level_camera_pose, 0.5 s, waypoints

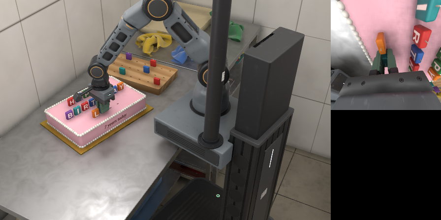R -250 991 1305, -1 100 0, -73 -1 68, 11. Base. Camera 1082, 0 61 79, 100 0 0
R438748576499600500427499568011 B500500500

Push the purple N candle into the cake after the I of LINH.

R437748576499600500427499568028
